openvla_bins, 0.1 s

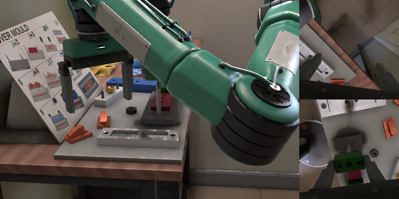R 20 -78 1061, 4 94 35, -99 -2 15, 58. L -96 0 809, 3 94 34, -86 20 -48, 110. Base. Camera 1298, -3 -94 -34

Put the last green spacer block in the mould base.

129 134 130 128 128 128 110 128 128 128 128 128 128 255 128 128 128
